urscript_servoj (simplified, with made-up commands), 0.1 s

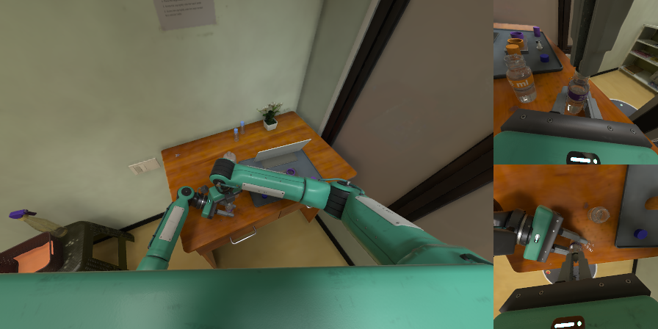R joints 48 8 -78 93 -132 95 51, 467 68 99, 0 0 -100, 44 -90 0, 11. L joints 7 8 -10 77 79 -89 81, 464 58 21, -17 -93 -33, -98 18 -1, 31. Torso joints 725. Base. Head -1 52. Camera 130 -1 776, 62 -1 -79, -2 -100 0
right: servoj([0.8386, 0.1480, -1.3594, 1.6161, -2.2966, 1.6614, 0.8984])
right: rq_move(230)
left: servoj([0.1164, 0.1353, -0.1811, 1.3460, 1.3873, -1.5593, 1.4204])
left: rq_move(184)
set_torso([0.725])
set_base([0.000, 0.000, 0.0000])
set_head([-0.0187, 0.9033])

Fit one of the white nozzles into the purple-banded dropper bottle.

right: servoj([0.8387, 0.1480, -1.3598, 1.6153, -2.2961, 1.6627, 0.8982])
right: rq_move(243)
left: servoj([0.1166, 0.1351, -0.1800, 1.3429, 1.3889, -1.5596, 1.4177])
left: rq_move(195)
set_base([0.000, 0.000, 0.0002])
